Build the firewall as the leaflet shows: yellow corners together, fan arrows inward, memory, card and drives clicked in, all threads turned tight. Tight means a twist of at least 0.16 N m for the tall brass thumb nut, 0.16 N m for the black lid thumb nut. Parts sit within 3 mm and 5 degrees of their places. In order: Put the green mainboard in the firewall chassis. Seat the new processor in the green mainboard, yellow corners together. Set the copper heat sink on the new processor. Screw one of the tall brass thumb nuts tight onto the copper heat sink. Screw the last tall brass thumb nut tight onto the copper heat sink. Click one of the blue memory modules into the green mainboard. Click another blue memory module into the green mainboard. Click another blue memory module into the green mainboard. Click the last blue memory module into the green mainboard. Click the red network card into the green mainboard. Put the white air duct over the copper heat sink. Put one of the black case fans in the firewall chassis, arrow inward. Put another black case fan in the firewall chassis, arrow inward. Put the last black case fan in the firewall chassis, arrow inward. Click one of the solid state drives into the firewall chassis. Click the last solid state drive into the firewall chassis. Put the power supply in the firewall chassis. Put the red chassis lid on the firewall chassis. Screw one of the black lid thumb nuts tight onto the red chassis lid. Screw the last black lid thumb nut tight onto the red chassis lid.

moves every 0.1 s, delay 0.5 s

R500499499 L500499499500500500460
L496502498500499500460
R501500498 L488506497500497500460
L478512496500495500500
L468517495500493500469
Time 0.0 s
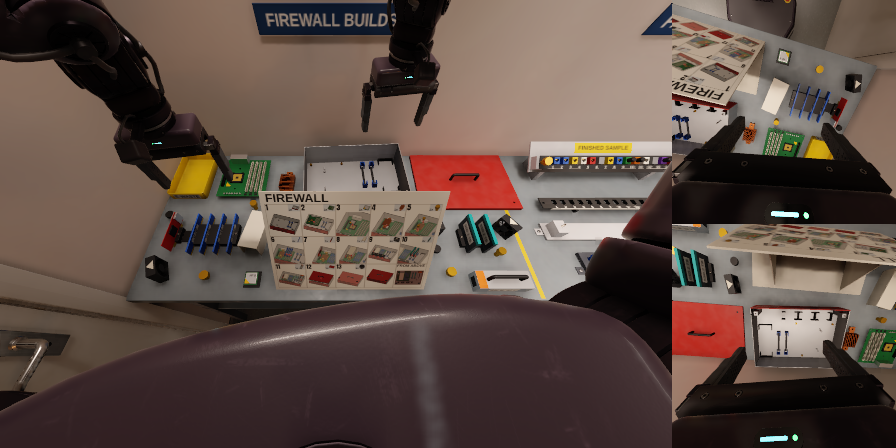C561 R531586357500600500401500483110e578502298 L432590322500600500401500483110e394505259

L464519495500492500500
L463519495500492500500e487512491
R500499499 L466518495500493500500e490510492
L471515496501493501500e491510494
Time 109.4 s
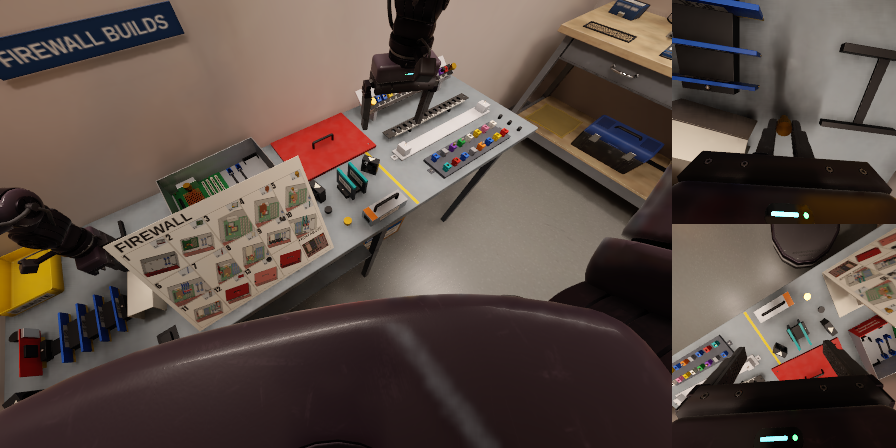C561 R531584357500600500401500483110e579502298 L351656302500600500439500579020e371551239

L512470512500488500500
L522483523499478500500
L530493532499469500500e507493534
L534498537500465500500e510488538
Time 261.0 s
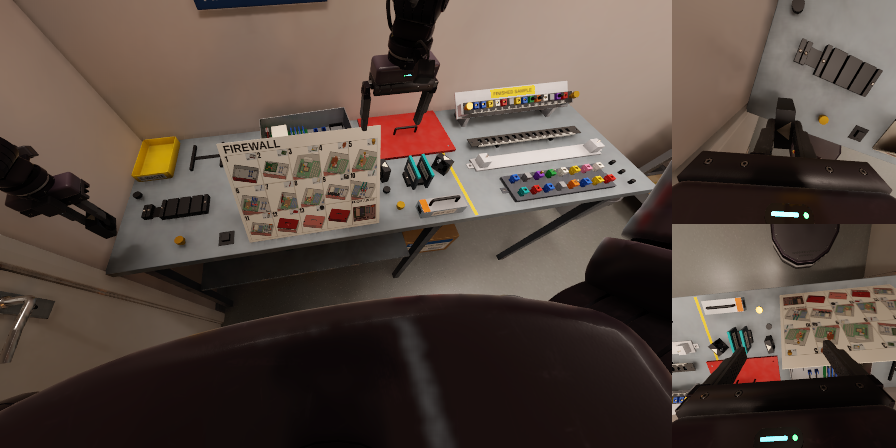C561 R531585357500600500401500483110e578502298 L350625320500600500593500537024e376538252

L503499499500501500500
hold
hold
B500500499
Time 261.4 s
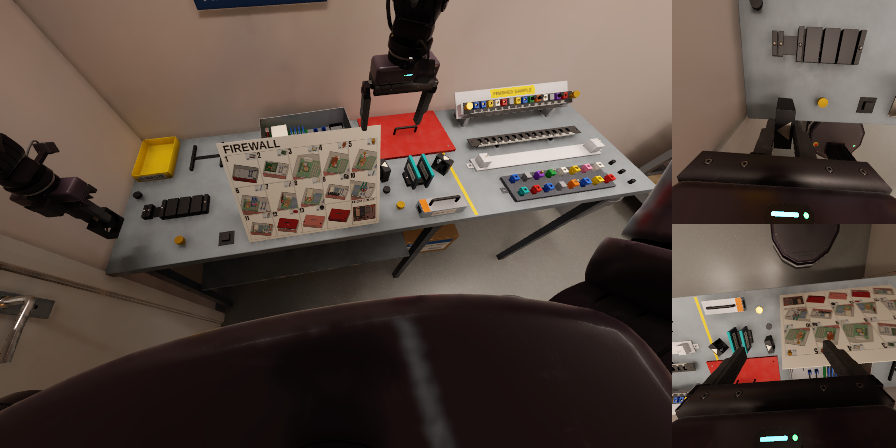C561 R531585357500600500401500483110e578502299 L355625319500600500600500510024e375537249

B505496492
B513490478
B522483462
B530477448
B535472438
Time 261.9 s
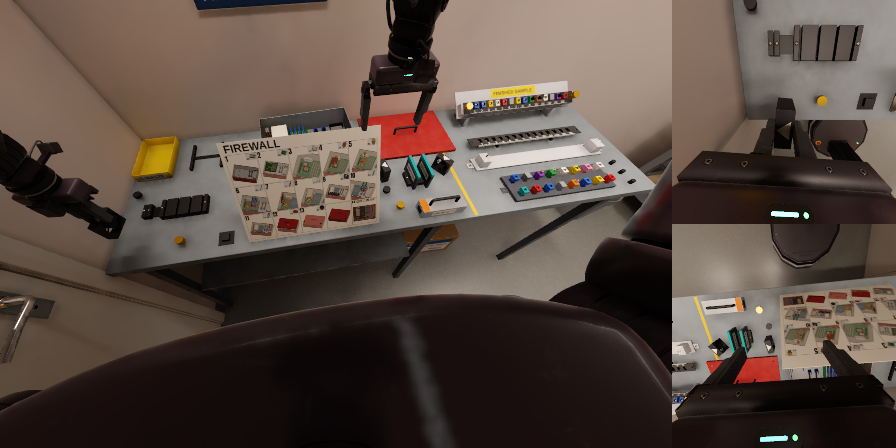C561 R531585357500600500401500483110e578502298 L355625319500600500600500509024e375538250

B538469432
B539468431
B538469433
B534472439
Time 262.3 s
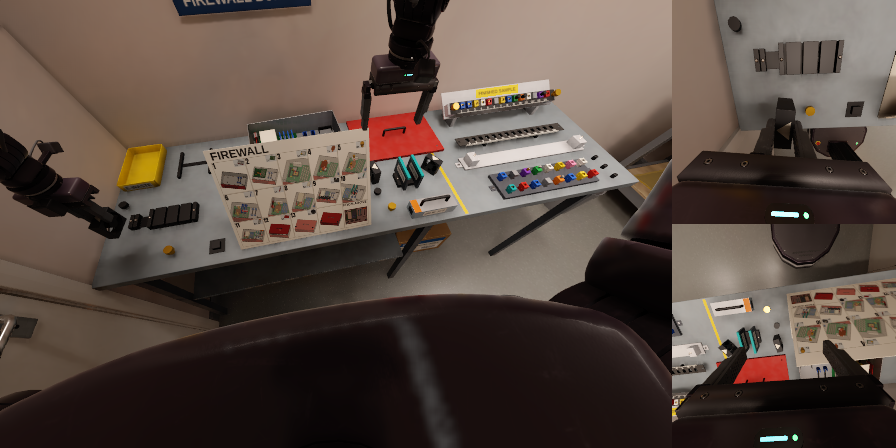C561 R532584358501600500401501483110e583503302 L356625321500600501600500509024e379538258

R500498496 B528477449
B521483462
B512490477
hold
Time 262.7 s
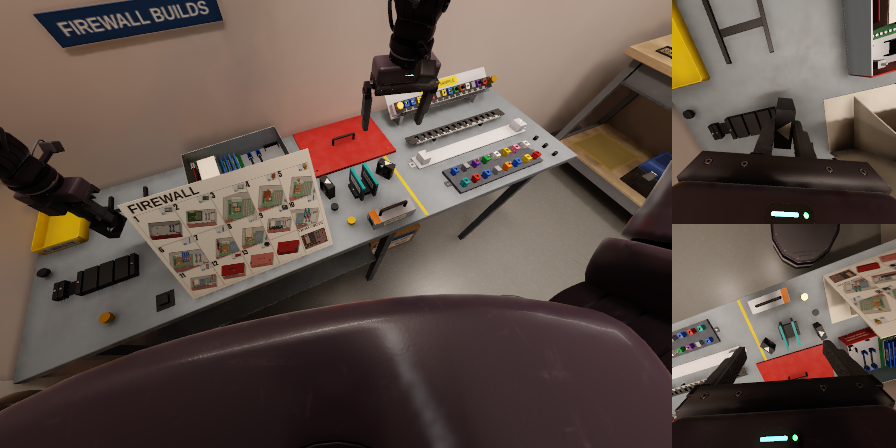C561 R531585357500600500401500483110e582502297 L355625319500600500600500509024e377537254

hold
hold
hold
hold
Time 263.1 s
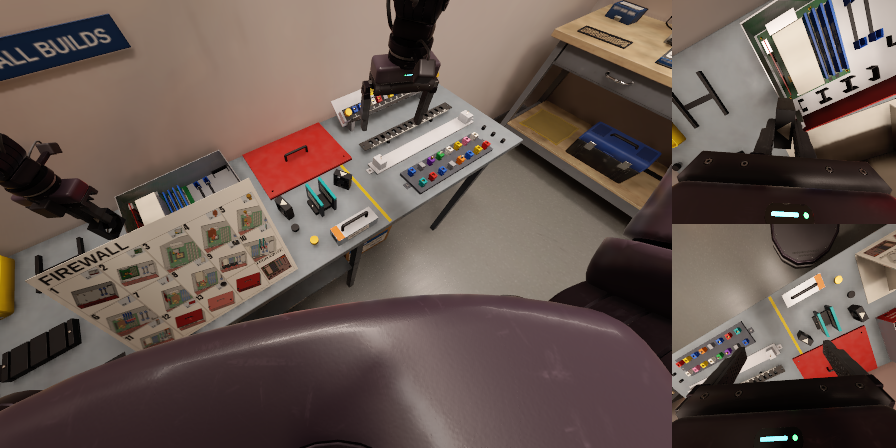C561 R530585356500600500401500483110e578502296 L355625318499600500600501509024e374537248

hold
hold
hold
hold
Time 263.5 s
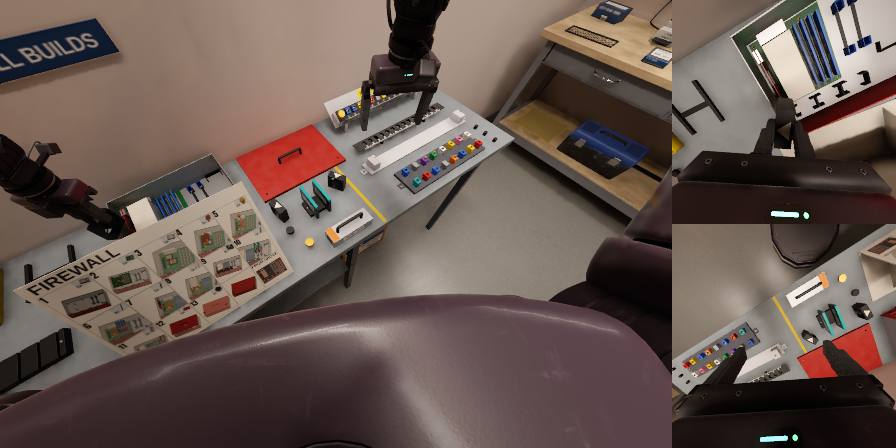C561 R531584357500600500401500483110e579502299 L355625319500600501600500509024e375538250

hold
L506499498500508500500
L511499498500518500500
L516498497500527500500
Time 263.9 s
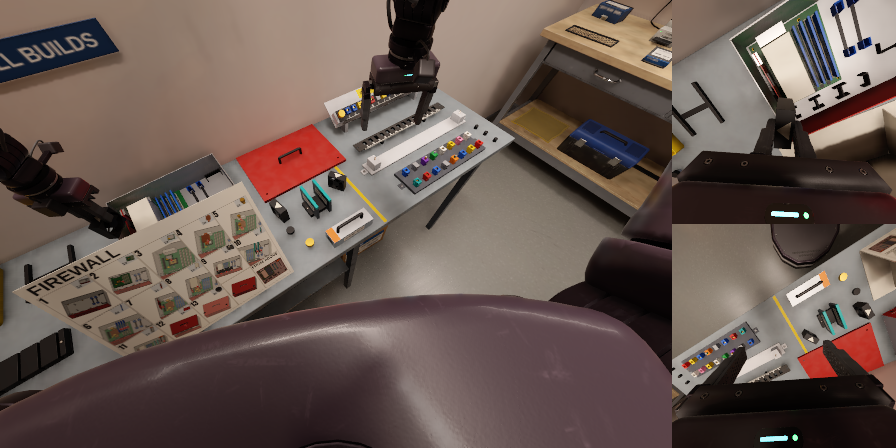C561 R531585357500600500401500483110e578502298 L355625319500600500600500509024e375537249

L520498495500534500500
L521498493500537500500
L520499493500537500500
L519503494500534500500
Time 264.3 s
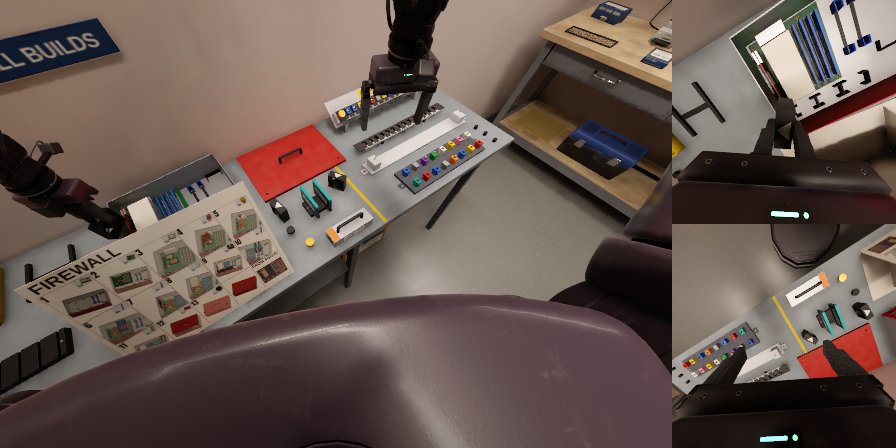C561 R531585357500600500401500483110e579502299 L357625319500600500600500500024e375537249

L516510495500529500500
L511521497500519499500e502501507
L506531498500510499500e503505512
L503533499500504500500e501512509
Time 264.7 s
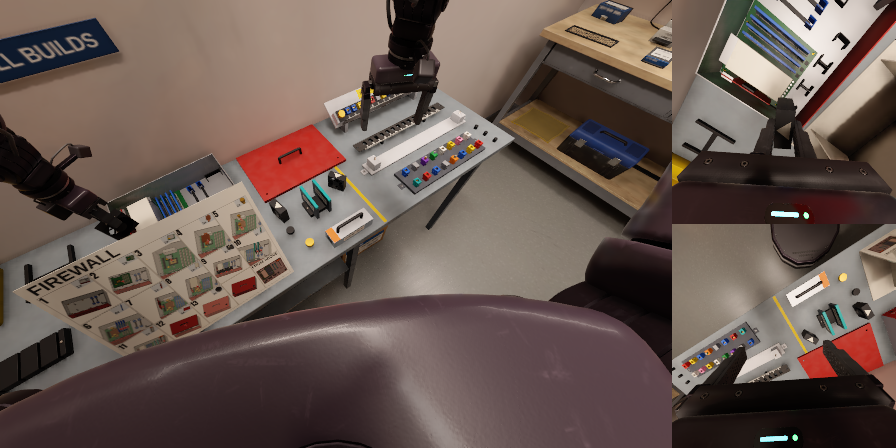C561 R531585357500600500401500483110e578502298 L364625317500600500587500451024e374537245

L502531498e501515509
L501522498e501512507
L501512499e502508507
L501504499e502504506
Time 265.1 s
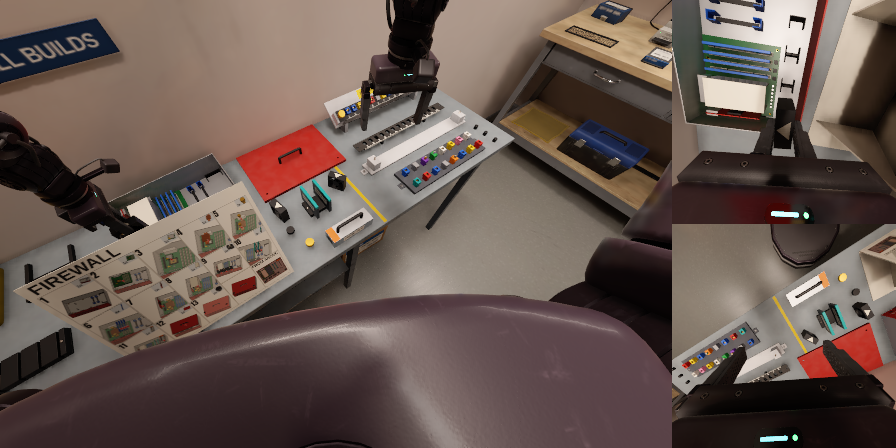C561 R531585357500600500401500483110e578502299 L370632316501600500563500423024e374538246

L502500499
hold
hold
hold
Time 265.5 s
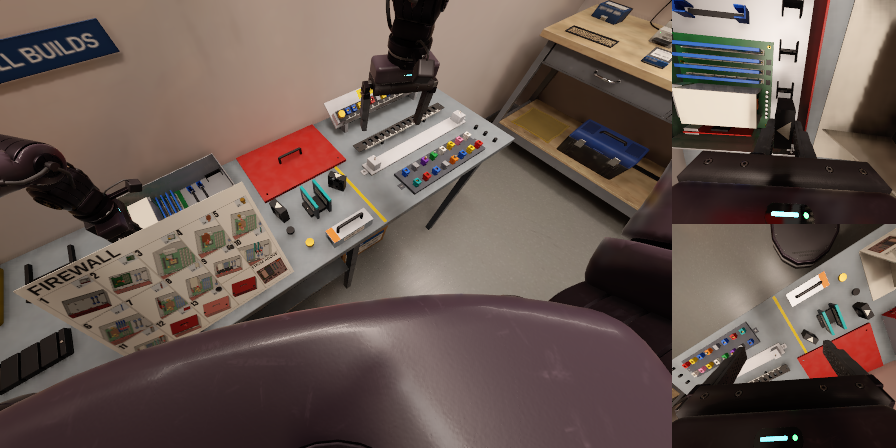C561 R531585357500600500401500483110e578502298 L370644315500600500562500421024e374543248

hold
hold
hold
hold
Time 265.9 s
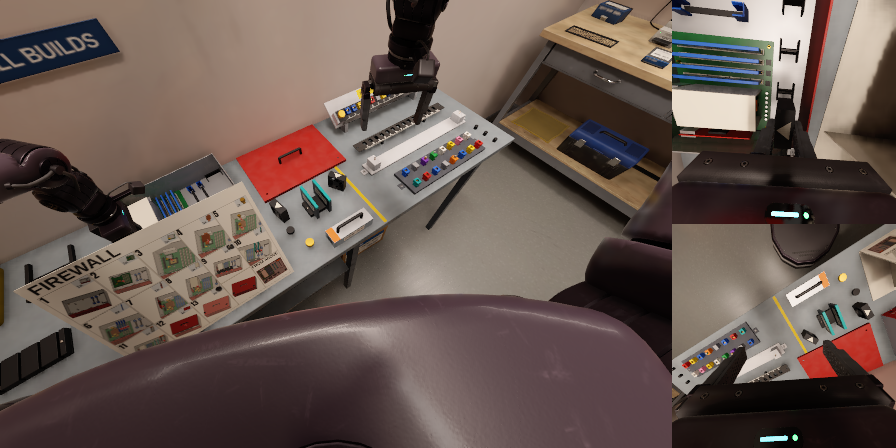C561 R531585357500600500401500483110e578502298 L370645316500600500562500421024e374543248

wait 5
L502502500
L503505501
L503506501500501501500
L502506499
L501509498
L500511499
L501511499
L501508499
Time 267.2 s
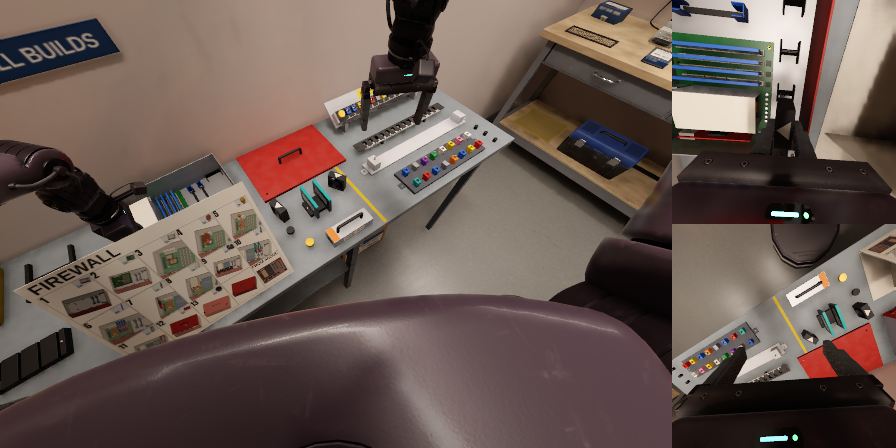C561 R531585357500600500401500483110e578502299 L371647316500600500562500421024e374544250

L501504499
L501500499
hold
hold
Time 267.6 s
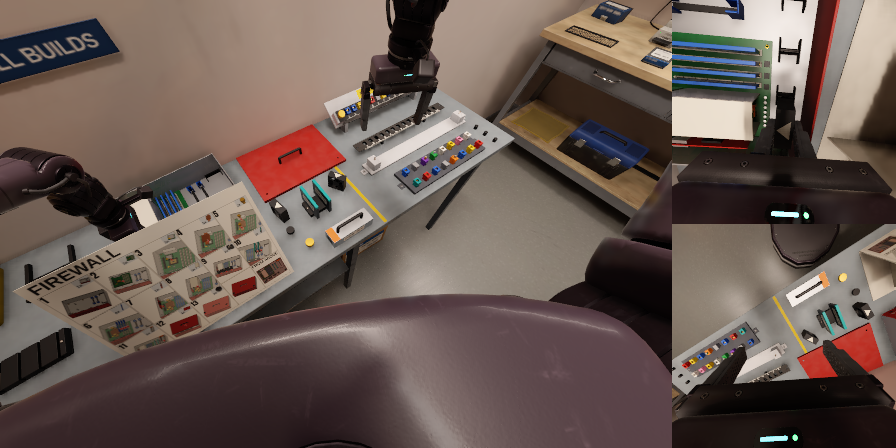C561 R531585357500600500401500483110e578502299 L370652316500600500561500421024e375546251

L501500499500500500510
L501500499500500500508
hold
hold
hold
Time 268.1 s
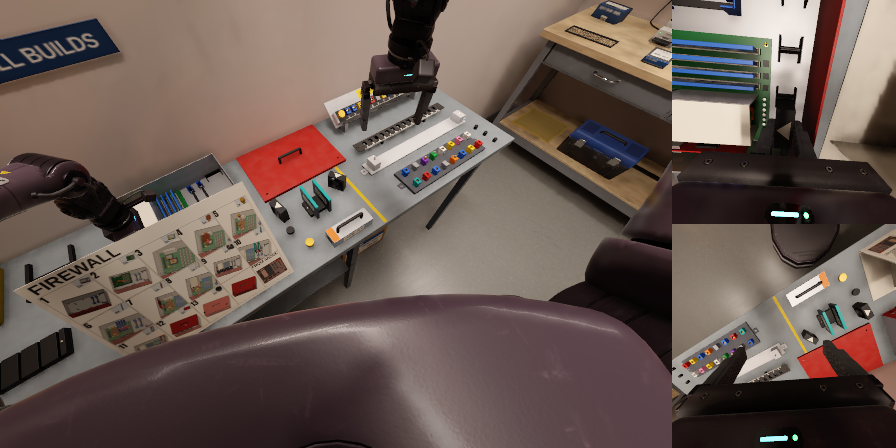C561 R531585357500600500401500483110e578502299 L370653316500600500561500421024e375546251

hold
L501494499
L501488499
L502481499
L502474499
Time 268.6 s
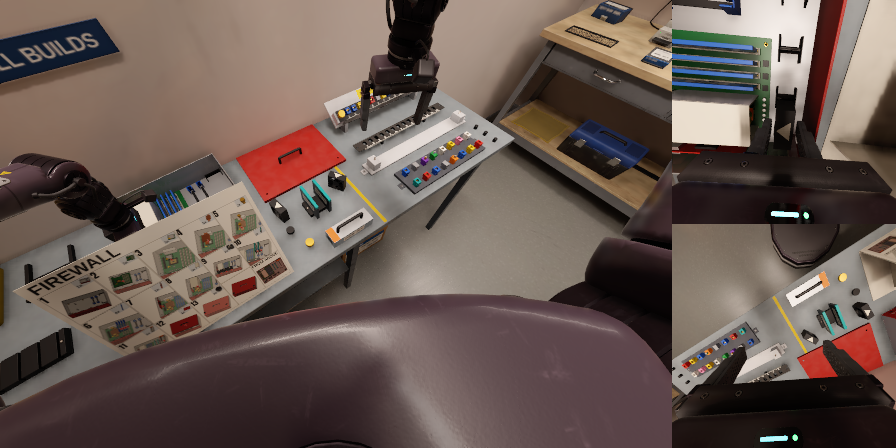C561 R531585357500600500401500483110e578502298 L371654316500600500561500421032e375546251

L501470499
L501472499
L501479499
L501486499
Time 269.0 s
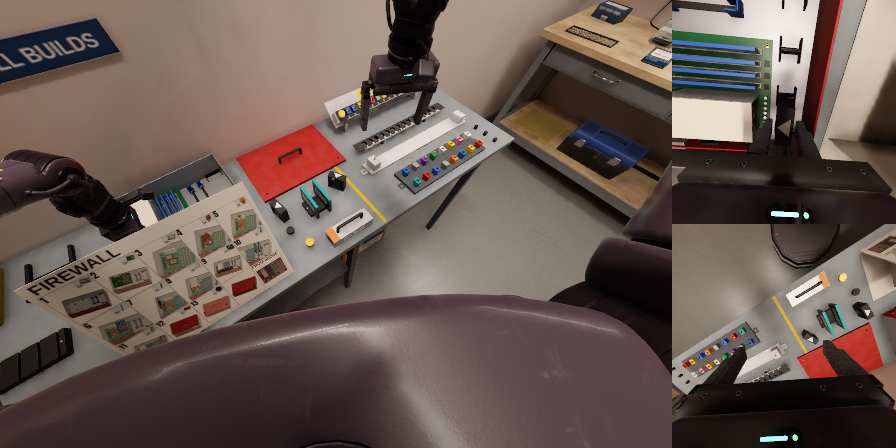C561 R531585357500600500401500483110e578502298 L371649316500600500561500421032e374545250

L501492499
hold
hold
hold
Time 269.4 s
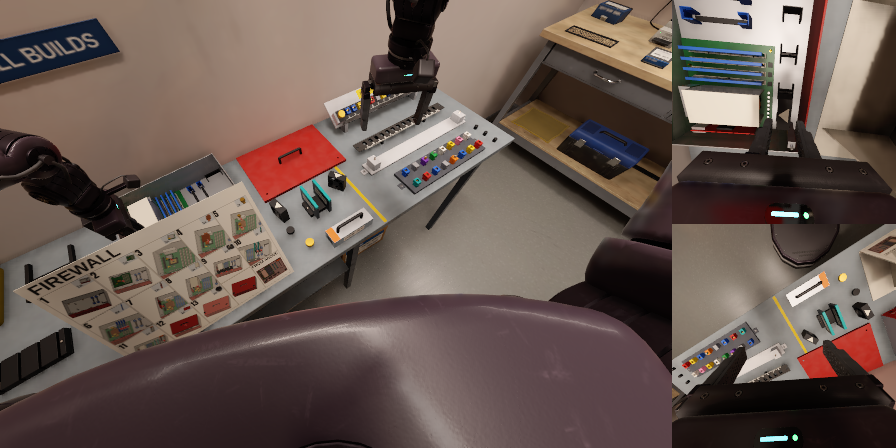C561 R531585357500600500401500483110e578502299 L370638316500600500561500421032e373542247

B502497495
B507488481
B513477463
B517469449
L508497503500500501500 B519465444
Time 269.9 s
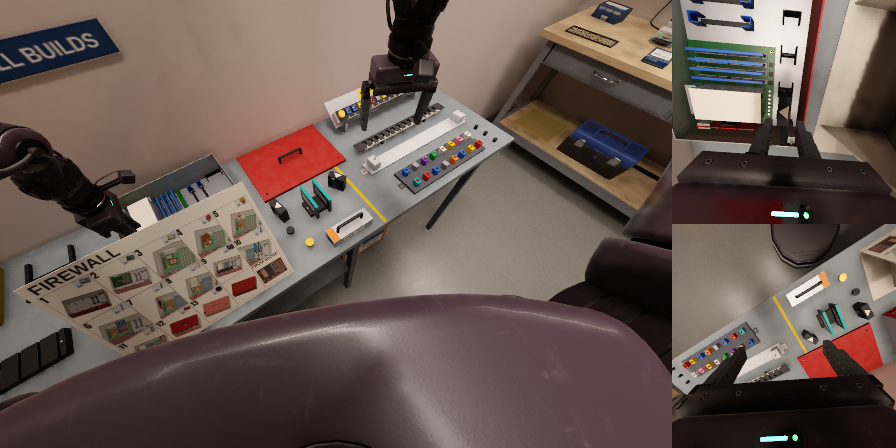C561 R531585357500600500401500483110e578502299 L370636316500600500561500421032e373541246

B518467449
B513476462
B506489481
hold
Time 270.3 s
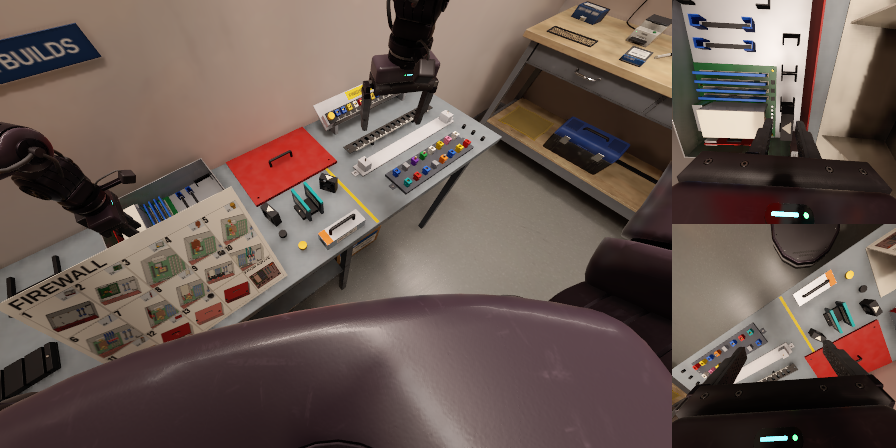C561 R532584358501600500401501483110e585503300 L372637317501600500561500421032e379541253

hold
hold
hold
hold
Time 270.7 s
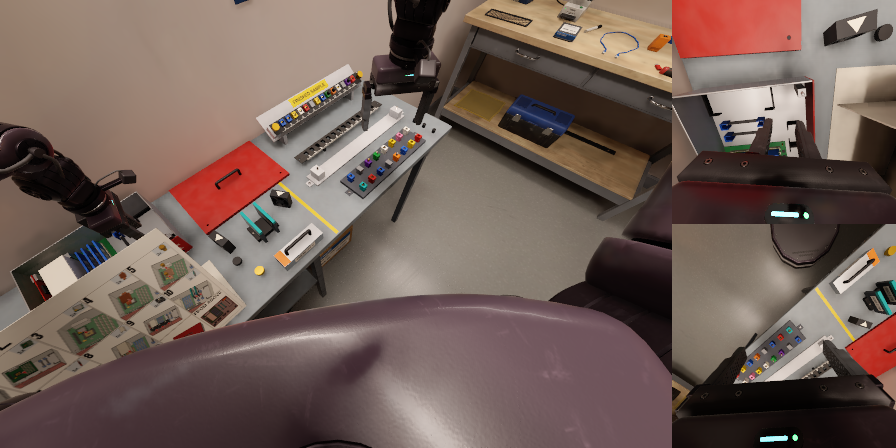C562 R530586356499600499401499483110e576502295 L369636315499600500561500421032e370541243

hold
hold
hold
hold
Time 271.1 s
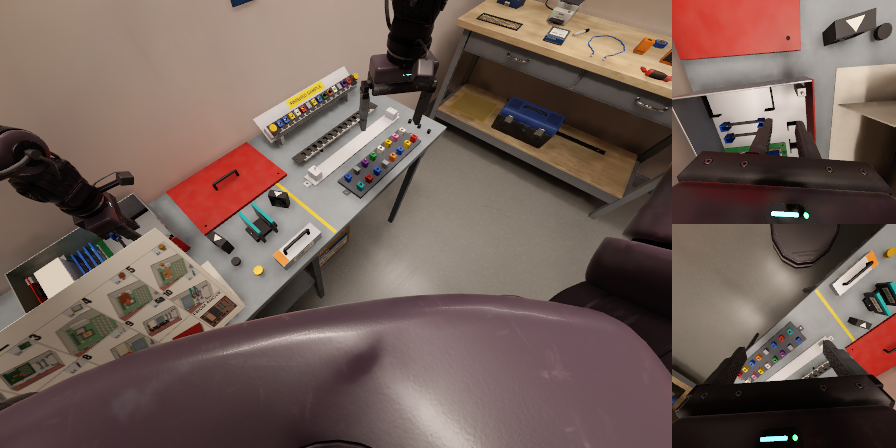C561 R531584357501600500401501483110e580502300 L371637316500600501562500421032e375542248

L509500504500492500509
L522499511500484500500
L535498517500475500500
L543498520500468500500
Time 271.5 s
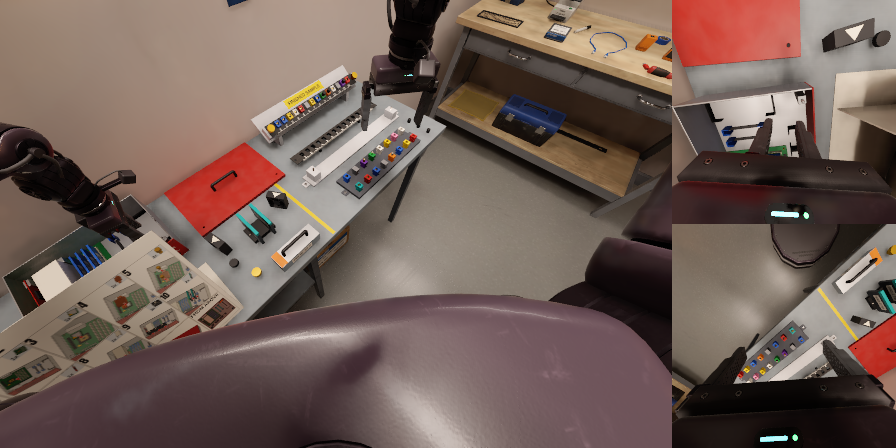C561 R531585357500600500401500483110e577502298 L370636316500600500561500421032e372541245

L545499521500465500500
L544499521500464500500
L544499521500463500500
L545499521500463500500e521499534
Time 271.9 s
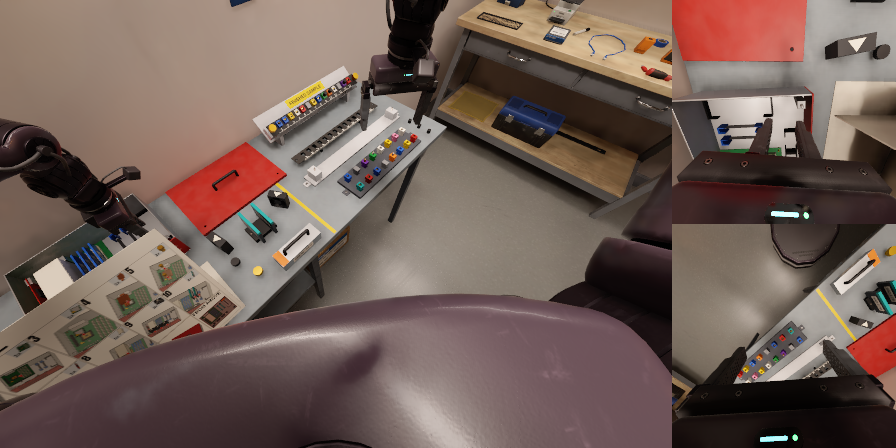C561 R531585357500600500401500483110e579502299 L377636320500600500574500433033e375542251

L546499522500464500500e523495533
L545499522501464500500e525498532
L545499521501464500500e527499531
L545498522500464500500e531500532
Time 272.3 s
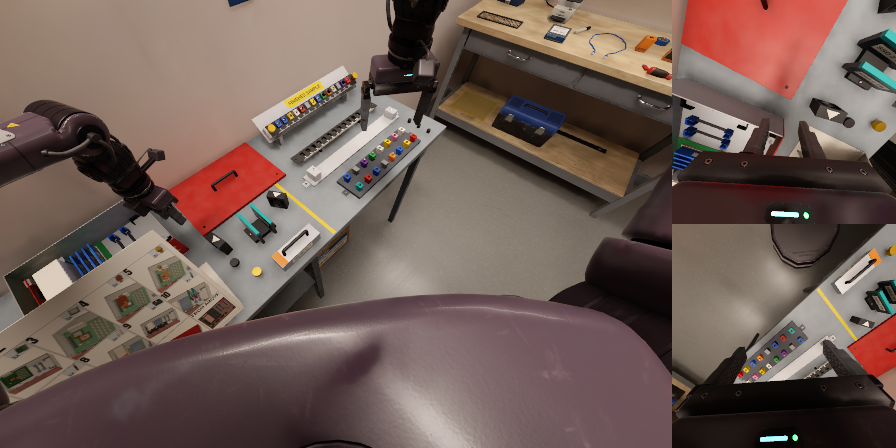C561 R531585357500600500401500483110e578502298 L395636329500600500598500479041e380543262

L544499521500463500500e534501531
L544500521500463500500e536503529
L544499522500464500500e538502527
L543500521501465500500e542503525
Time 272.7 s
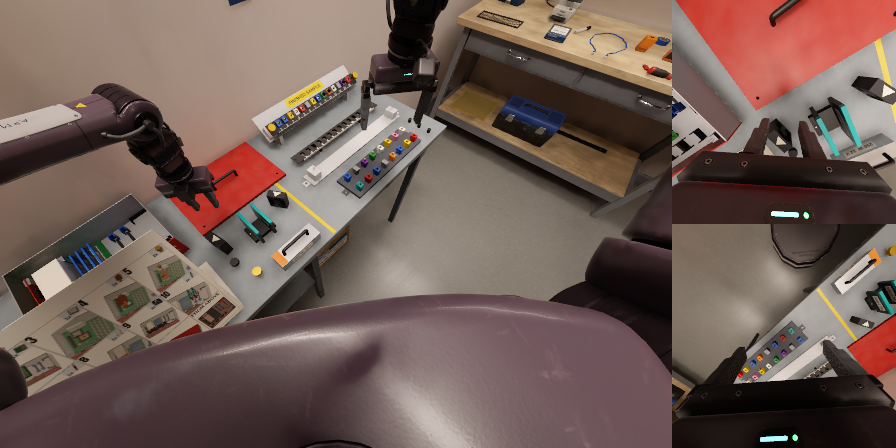C561 R531585357500600500401500483110e578502298 L415636339500600500594500534041e390542276

L539503519501468500500
L533508516500473500500
L521516509500482499500
L509522503501492500500
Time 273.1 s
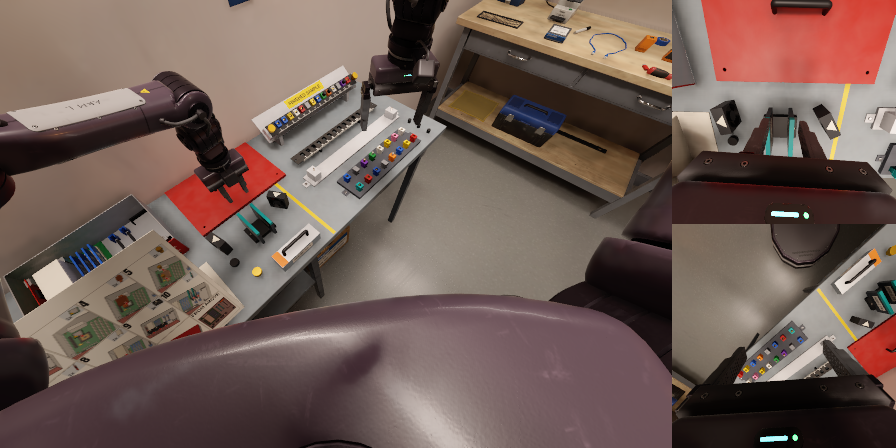C561 R531585357500600500401500483110e578502298 L434637349500600500563500578041e405542288

L501519500501498500500
L499512498
L499505498
L499501498500500500500
